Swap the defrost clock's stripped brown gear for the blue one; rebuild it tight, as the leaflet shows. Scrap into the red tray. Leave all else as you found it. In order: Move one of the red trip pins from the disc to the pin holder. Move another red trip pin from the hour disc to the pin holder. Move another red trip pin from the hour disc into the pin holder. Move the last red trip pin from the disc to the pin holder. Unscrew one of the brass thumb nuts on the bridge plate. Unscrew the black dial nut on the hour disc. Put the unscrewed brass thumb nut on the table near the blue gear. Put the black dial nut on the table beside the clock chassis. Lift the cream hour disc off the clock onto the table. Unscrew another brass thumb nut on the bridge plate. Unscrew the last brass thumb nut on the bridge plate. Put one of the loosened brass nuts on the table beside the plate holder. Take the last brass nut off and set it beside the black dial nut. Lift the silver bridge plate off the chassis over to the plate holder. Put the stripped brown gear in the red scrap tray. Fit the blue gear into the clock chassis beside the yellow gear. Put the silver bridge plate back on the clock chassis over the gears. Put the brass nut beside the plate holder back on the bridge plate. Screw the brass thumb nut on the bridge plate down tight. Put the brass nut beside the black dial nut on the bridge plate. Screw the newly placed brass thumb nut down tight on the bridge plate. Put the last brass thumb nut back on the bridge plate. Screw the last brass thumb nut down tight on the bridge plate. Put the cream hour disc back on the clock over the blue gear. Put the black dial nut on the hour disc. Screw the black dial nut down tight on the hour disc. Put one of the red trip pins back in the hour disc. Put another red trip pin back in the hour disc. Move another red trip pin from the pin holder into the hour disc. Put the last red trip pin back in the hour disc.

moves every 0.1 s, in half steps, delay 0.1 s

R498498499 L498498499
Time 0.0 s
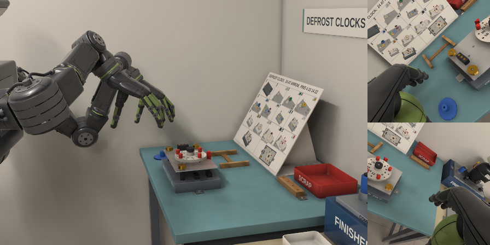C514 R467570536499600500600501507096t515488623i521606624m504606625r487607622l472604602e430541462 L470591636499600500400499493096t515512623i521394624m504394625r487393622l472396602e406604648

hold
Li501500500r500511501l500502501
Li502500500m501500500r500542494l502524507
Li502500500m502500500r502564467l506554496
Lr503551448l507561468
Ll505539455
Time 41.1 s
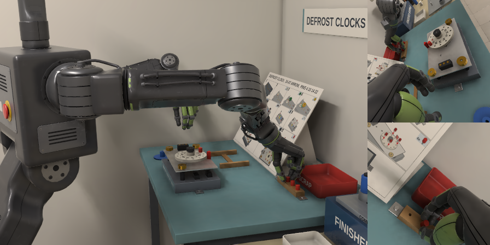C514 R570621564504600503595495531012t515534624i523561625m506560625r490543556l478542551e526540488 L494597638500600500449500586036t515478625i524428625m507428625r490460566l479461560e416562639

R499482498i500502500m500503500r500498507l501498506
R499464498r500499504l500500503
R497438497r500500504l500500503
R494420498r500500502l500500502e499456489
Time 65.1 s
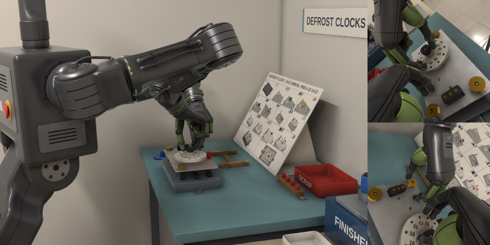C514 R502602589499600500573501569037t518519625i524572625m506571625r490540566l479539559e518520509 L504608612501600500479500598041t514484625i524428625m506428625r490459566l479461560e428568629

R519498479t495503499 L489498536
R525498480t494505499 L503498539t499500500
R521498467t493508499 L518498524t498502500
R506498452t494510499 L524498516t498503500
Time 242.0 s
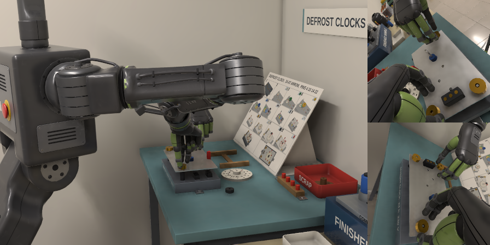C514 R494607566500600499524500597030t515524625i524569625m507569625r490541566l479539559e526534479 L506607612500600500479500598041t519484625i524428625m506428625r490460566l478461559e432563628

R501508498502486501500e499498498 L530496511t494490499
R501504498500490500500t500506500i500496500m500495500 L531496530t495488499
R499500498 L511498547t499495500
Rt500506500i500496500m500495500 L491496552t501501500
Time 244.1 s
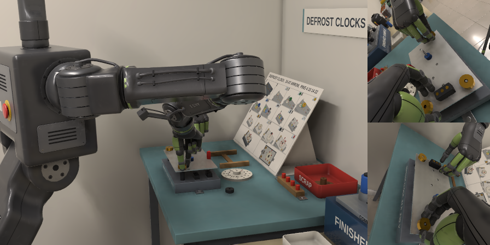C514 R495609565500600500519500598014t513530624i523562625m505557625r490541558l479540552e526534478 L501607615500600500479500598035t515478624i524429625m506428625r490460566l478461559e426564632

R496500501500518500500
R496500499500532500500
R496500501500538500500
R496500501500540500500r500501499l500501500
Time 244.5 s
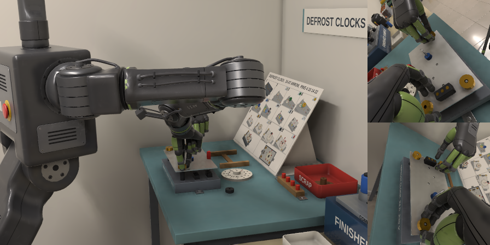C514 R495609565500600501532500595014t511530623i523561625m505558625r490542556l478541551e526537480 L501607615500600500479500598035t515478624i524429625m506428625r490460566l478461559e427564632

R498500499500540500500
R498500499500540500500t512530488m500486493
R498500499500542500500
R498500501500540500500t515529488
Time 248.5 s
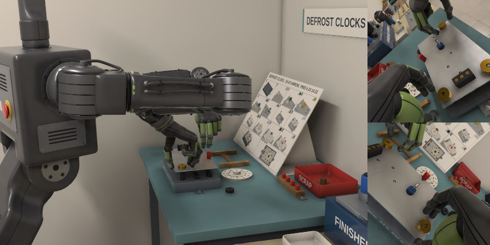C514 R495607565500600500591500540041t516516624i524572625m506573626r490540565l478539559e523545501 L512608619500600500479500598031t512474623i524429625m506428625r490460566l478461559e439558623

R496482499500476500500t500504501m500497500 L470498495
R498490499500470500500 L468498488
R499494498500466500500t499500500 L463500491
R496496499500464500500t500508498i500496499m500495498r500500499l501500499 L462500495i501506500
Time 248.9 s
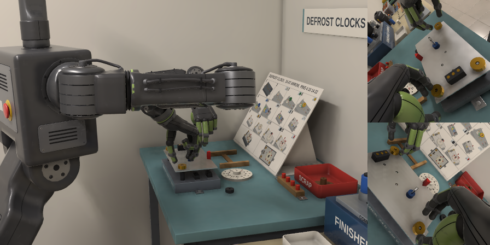C514 R495603565500600500582500557032t515522625i524569625m506570626r490540566l478539559e525541494 L507607620501600500479500598038t515478624i523422626m506428625r490460566l478461559e432561629

R496498501501464498500t500503499i500499500m500499499r500500501l501500500 L467500492i500508500
R498498499501464498500t501509499i500497500m500496499r500500499l500500499 L477500479i500507499e482506511
R498498499500464500500t500498501i500502501m500503501r500500501l500500501 L490502466i500502500m501505499
R498498499500464500500 L504500459i500499500
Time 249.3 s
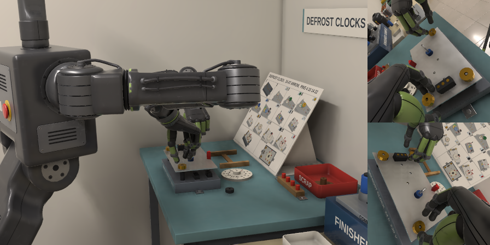C514 R495603565501600500563499577023t516528623i524567625m506566624r490540565l479539559e526539486 L502607617500600501479499598034t515478624i524431625m506427625r490460566l478461559e427564632

R501498498500464500500 L515498463i500498500
R501498496500466500500 L522498484
R499500498500472500500 L521498498i500499500
R499508498500482500500 L523498501m500499500
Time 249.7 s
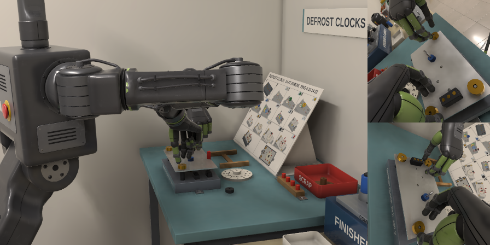C514 R494603565501600500541500591029t515525624i524569626m506570625r490540566l479539560e526537480 L505608612500600501479499598039t520483625i524429625m507429625r490460566l478461559e431563629

R501512498499490502500 L527498502t493493499
L533496516t493491499
L522496523t494489499
L483496516t499497500
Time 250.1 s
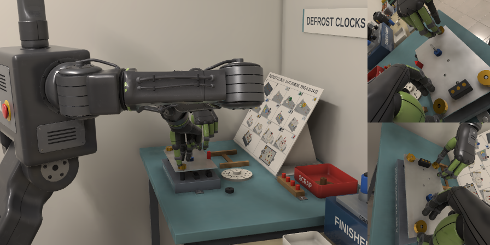C514 R495605566500600500535500594030t515525624i524569626m506570625r490540566l479539560e526538479 L510608614500600500479500598036t514479624i524428625m507428625r490460566l478461559e436561625

L453498503t502501500
L462498501
R496498501 L485498500t502502500
hold
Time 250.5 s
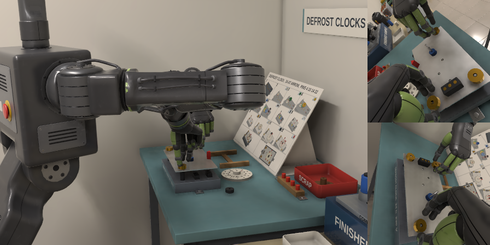C514 R494605565500600500535500594030t515525624i524569626m506570625r490540566l479539560e526538479 L505607616501600500479500598034t515477624i524428625m507428625r490460566l478461559e431563629

hold
hold
R498500499501496498500 L483496495
R496502499501492498500 L472496489
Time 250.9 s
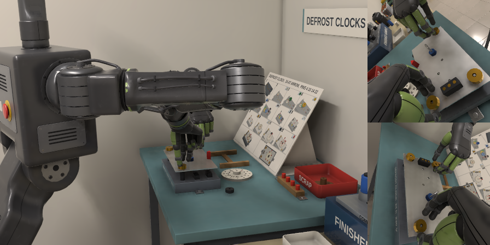C514 R495605565500600500535500594030t515525624i524569626m506570625r490540566l479539560e526538479 L505608616500600500479500598035t515478624i524428625m507428625r490460566l478461559e430563630

R496506499500486500500 L486500477
R498510499500482500500 L510500467
R502512501500480500500 L521498479
R502514499500480500500 L522496496
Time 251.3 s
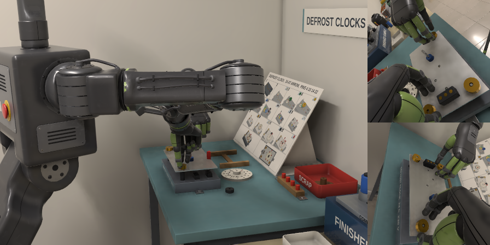C514 R494607565500600500524500597030t515525624i524569626m506570625r490540566l479539560e526538477 L504608611500600501479499598039t518482625i524428625m507428625r490460566l478461559e430564629

R501510498500484500500 L523498501t495495499
R499504498500490500500t500505500i500494500m500495500 L527498500t493493499
Ri500495500 L532498512t492490499
Rt500505500i500494500m500495500 L531496528t494489499
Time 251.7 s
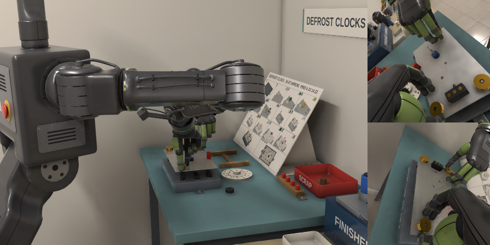C514 R495609566500600500514500599028t515525624i524568626m506569625r490540566l479539560e526538477 L508608613500600500479500598042t517485625i524428625m507428625r490460566l478461559e433563627

R499502498500504500500t500499500i500494500m500495500 L511496547t499495500
Rt500499500i500494500m500495500 L491496552t502501500
R496502499500504500500i500499500m500495500 L479498529
Ri500500499m500495500 L473498498t502503500e472510523
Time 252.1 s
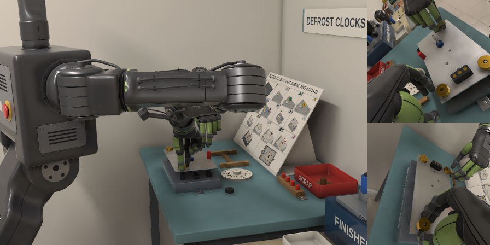C514 R495609566500600501515499599020t515526625i524562626m506561625r490540566l479539560e526538476 L511608622500600500479500598033t514476624i524428625m507428625r490460566l478461559e438558624

R497502497498504499500m500495500 L469500486e465514527
R497502497498504499500t500507499i499495499m500498499 L462500488
Rt501519494i498489497m500493496r500500497l500500498 L461500492
Rt503530489i497483495m499488493 L466500494i501507499
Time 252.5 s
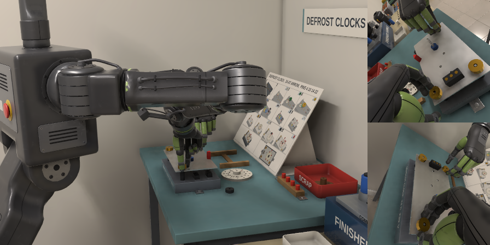C514 R495609566500600501517499598019t515527625i524563626m506558626r490540566l479539560e526538477 L507607620501600500479500598038t515478624i523422626m507428625r490460566l478461559e432561629

Rt504532487i497482493m499486492r500500497l501500497 L474500482i500507499
Ri497481493m499486493r500500497 L484500470i500503500m500505499
Rr500500497l501501498 L492500477i499500500m500505499
Rt505531487r500500497l501500498 L497498491m500501500
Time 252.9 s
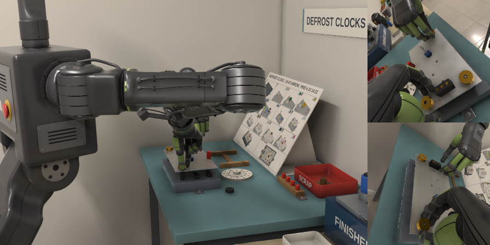C514 R495609565500600501518499598014t514530624i524561626m505556624r490540563l479539557e526539477 L502608616500600501479500598035t515478624i524430625m507427625r490460566l478461559e427564632

Rr500500497l500500498 Li500499500
Li500499500
Rm500489495r500501497l500500498
R494502498500502500500
R494502498500504500500r500501498l500501498
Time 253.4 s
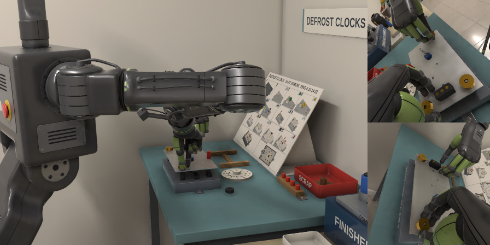C514 R495609565500600501518499598013t514530624i524561626m505555624r490540559l479540554e526539477 L502608615500600500479500598035t515478624i524429625m506428625r490460566l478461559e427564632

hold
R496502501498506501500t506531487i496480492m501489494r500501499
R496502501498518501500
R494502500500532500500r499501499l500501499
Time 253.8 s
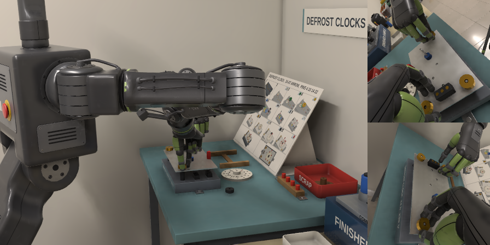C514 R495609565500600501521499598013t514530624i524561626m505556624r490541557l478541552e526539477 L502608615500600500479500598035t515478624i523428625m506428625r490460566l478461559e427564632

R494502500500538500500
R494502500500540500500
R496500501500540500500
R496500499499538502500t512531487m499487493r500501500
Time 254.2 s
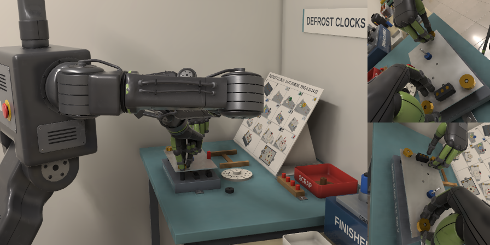C514 R495609565501600501545499589013t510530624i524560625m506557625r490542556l478542551e526543481 L502608615500600500479500598035t515478624i523428625m506428625r490460566l478461559e427564632

R496500501499530502500
R496500501498522499500t515531487e498504527
R496500499498516499500
R498500499500516500500t518531487
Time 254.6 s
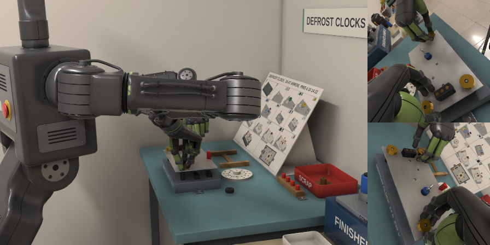C514 R495609565500600500564500577011t507531623i525559625m504557624r490543556l478542551e525545487 L502608615500600500479500598035t515478624i523428625m506428625r490460566l478461559e427564632

R498500499500516500500
R496500501500514500500t519531487i496481492m501489495
R493500502500512500500
R493500504499512502500
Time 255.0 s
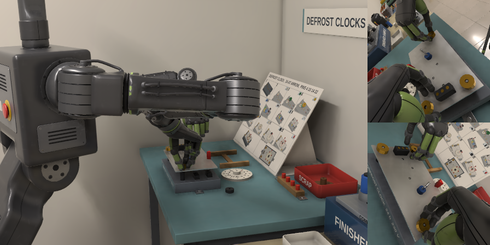C514 R496609565501600501570499571010t508531623i525559625m505554623r490543556l478542551e525546489 L502608615500600500479500598035t515478624i523428625m506428625r490460566l478461559e427564632

R490500505499510502500t518531486i494480491m500495497
R490500505500508500500
R490500505500508500500t519531486i492479490m500496498
R489500507499510502500
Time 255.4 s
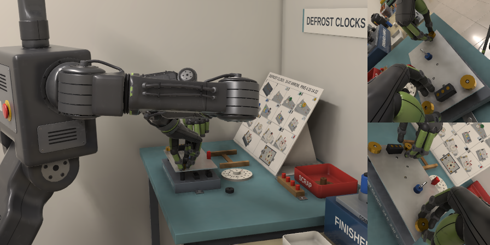C514 R496609564501600500576499566007t510532623i529558625m505550622r490543556l478542551e525547491 L502608614500600501479500598035t515478624i523428625m506428625r490460566l478461559e427564632

R489500507499516502500t520531486i490478489m500498500
R489500507499524502500
R489500507502528501500
R489500507502526501500i496478491
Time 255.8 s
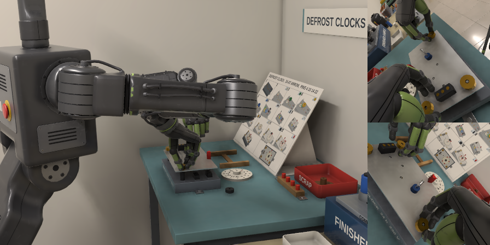C514 R496609564501600500583500556008t509532623i524560625m505551623r490543556l478542551e524548494 L502608614500600501479500598035t515478624i523428625m506428625r490460566l478461559e427564632

R488500511501520502500t509528488i498484494m500494496
R488500513501514502500
R486500512499510502500t509528488i493484494m500494496
R489500509500508500500t512528489i496481493m500493497e497496516
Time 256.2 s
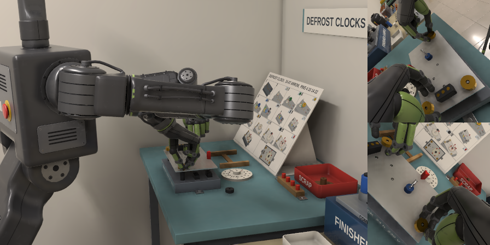C514 R496609564501600500591499542002t505537621i524559625m505548621r490543556l478542551e523550499 L502608614500600501479500598035t515478624i523428625m506428625r490460566l478461559e427564632

R489500509502508501500e497490518
R488500511501508502500e497494516
Rt513527489i495481493m500491496
hold
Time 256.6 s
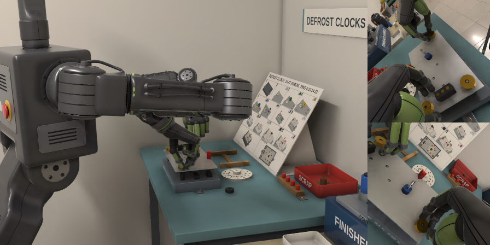C514 R496609564501600500593499536000t505538622i525557625m505548622r490543556l478542551e523548500 L502608614500600501479500598035t515478624i523428625m506428625r490460566l478461559e427564632

hold
Rt513529488i494481492m499490495
R497498503500500500500i494480492
hold
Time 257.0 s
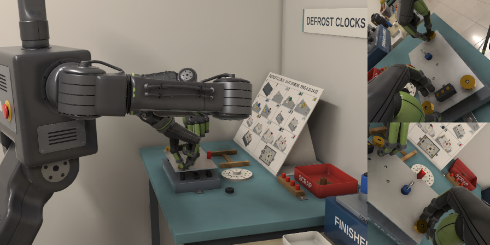C514 R496609564501600500594499535000t505538622i521557626m506548622r490543556l478542551e523548501 L502608614500600501479500598035t515478624i523428625m506428625r490460566l478461559e427564632

R493498504m499489494
hold
Rm499485492
R496496499500500500500
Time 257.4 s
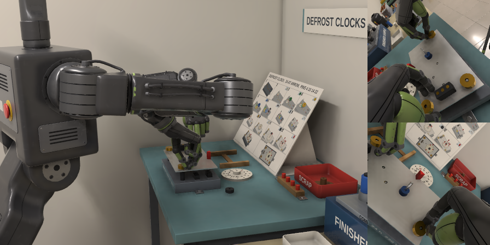C514 R498609564501600500594499535000t508543621i517552625m505552625r490543556l478542551e523548500 L502608615500600500479500598035t515478624i523428625m506428625r490460566l478461559e426564632

hold
Rt510523488m499486492
hold
Rt510522487
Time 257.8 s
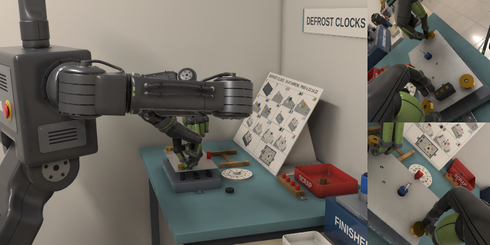C514 R498609564502600499594499535000t509543622i518549624m507552624r490543556l478542551e523547499 L502608615500600500479500598035t515478624i523428625m506428625r490460566l478461559e426564632

R484498504t509520489i502491496m496490495 L501498490
R474500509501496502500t507505496i503501500m497501499r500498502l500499501 L510496474
R470500510503492503500t506484501i503516502m500516502r500498507l501498506 L516498474
R474500511t505471504i503522501m502522502r500498508l501498507 L519498491
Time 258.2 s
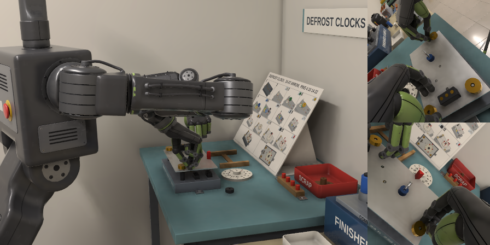C514 R498609564502600499594499535000t510548618i522553625m503555625r490542557l478541552e523548500 L504608612500600501479499598039t516482625i523428625m506428625r490460566l478461559e428565631

R478498510501494502500t506465507i502520500m501518502 L520498502t497493499
Rt508462508m500509500r500500504l500499503 L521498500t493490499
R483504507501494502500t512463508i500503500l500500502 L526498504t492489499
R489508503t516471505i500499500m501500499 L532498520t492486499
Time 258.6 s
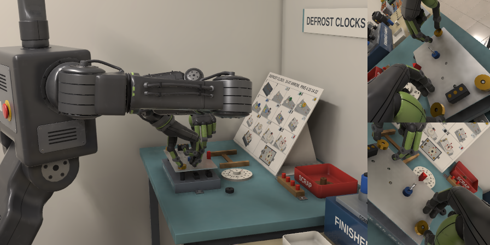C514 R495609566501600500592500540044t515515624i524574625m506574626r490540566l478539559e523548501 L508608613500600500479500598041t515484625i523428625m506428625r490460566l478461559e434562627

R501492498500498500500t503500501m500499500 L524496537t496487498
R501478496t497511500 L504496549t501498500
R499468498502494501500t495515500i500497500m500496500 L485498542t503503500
R496472499500484500500t497503499i500498500m500498499 L475498513t503505501
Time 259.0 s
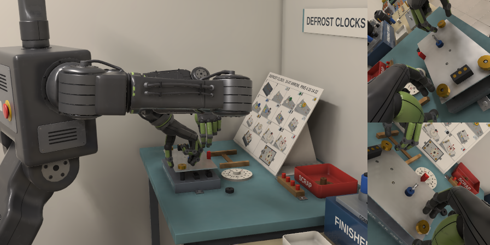C514 R495606566500600500591500541043t517515625i524572625m506573626r490540566l478539560e523546500 L512608621500600500479500598031t513474624i523428625m506428625r490460566l478461559e439558623

R496482499500474500500t500511498i499492499m500492498r500500498l501500498 L471498491
R498492499500468500500t499504500i500499500m500498500r500499500l501500500 L468498488
R497496497500466500500 L463500491
R497496497501464498500t500501500i500501500m501500500r500500501l500500501 L462500495i502506500
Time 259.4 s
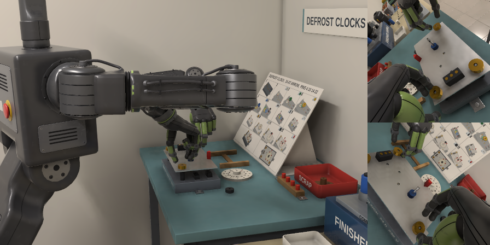C514 R495603565500600500581500558029t515523624i524568625m506568625r490540565l479539559e524543495 L507608620501600500479500598037t515478624i523423626m506428625r490460566l478461559e434561628

R498498499501464498500t501513497i499493498m500494497r500501498l500500498 L470500489i501508500
R498498501500464500500t500501500i500501500m500501500r500501500l500499500 L478500475e484506510
R498498499500464500500i500502501l500500501 L492500464i500501500m500505499
R499498498500464500500l500500501 L508498459i500499500
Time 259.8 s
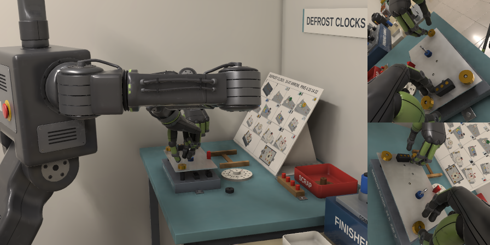C514 R495603565501600500559500580026t515527624i524568625m506568625r490541565l479539559e526540486 L502608615500600501479500598034t515478624i524430626m506428625r490460566l478461559e427564631

R501498498500466500500 L519498466i500498500m500501500
R501498498500468500500 L521498487m500499500
R499502498500474500500 L523498501m500499500
R499510498500482500500 L523498499t495494499
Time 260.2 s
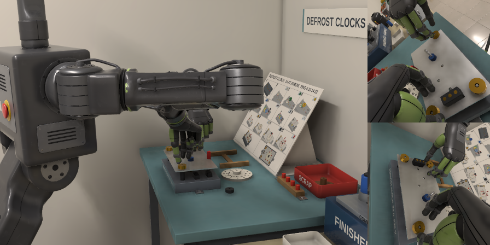C514 R495603565501600500541500591030t515524624i523569626m506569625r490541566l479539560e526539481 L505608612500600501479499598040t520483625i524428626m506428625r490460566l478461559e430564629

R501512498 L529498502t493492499
L532498518t493489499
L526496525t496489498
R497498497500500500500 L510496516t500498500
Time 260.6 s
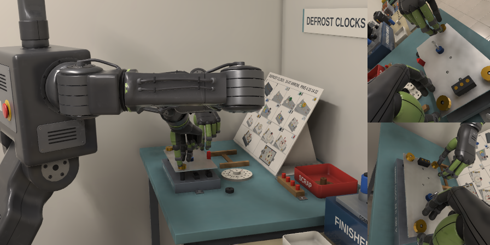C514 R495605565500600500536500593030t515524624i523569626m506569625r490541566l479539560e526539479 L512608616500600500479500598033t513476624i524428626m506428625r490460566l478461559e439560623

Lt502502500
Lt502504501
hold
hold
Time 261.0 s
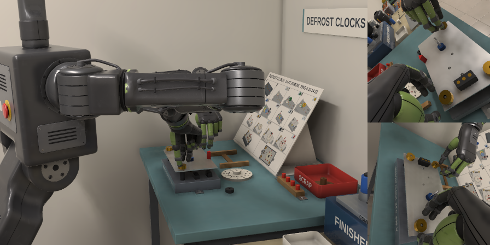C514 R495605565501600500535500594030t515524624i523569626m506569625r490541566l479539560e526539479 L512608616500600500479500598034t514477624i524428626m506428625r490460566l478461559e439559623

R500498500
hold
R498498501
hold
